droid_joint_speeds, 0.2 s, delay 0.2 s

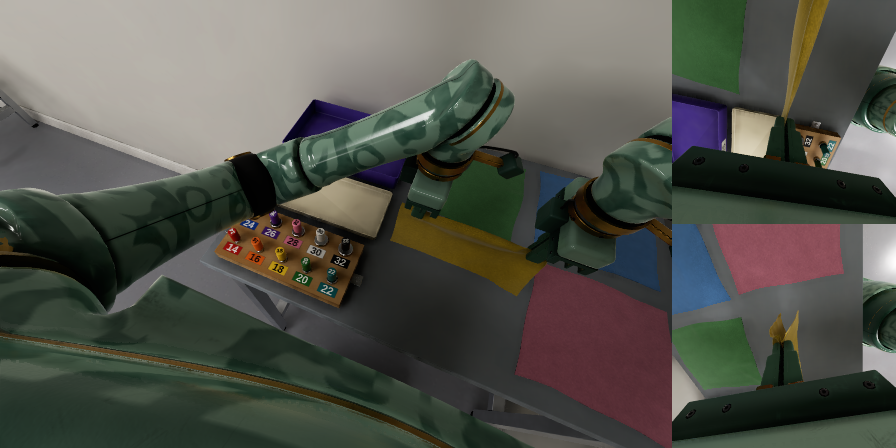R joints 104 45 -110 119 -122 88 -39, 421 -188 173, 7 -1 -100, -100 3 -7, 3. L joints 57 4 -55 99 152 164 84, 430 2 173, 7 -1 -100, -100 3 -7, 2. Torso joints 358. Base. Camera 122 27 578, 48 20 -86, 39 -92 0

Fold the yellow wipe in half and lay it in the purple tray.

[-0.02, -0.23, 0.04, -0.30, -0.13, -0.05, 0.11, 1.00, 0.01, 0.01, 0.22, -0.21, 0.12, -0.48, -0.08, 1.00, -0.001, 0.000, 0.000, 0.00]
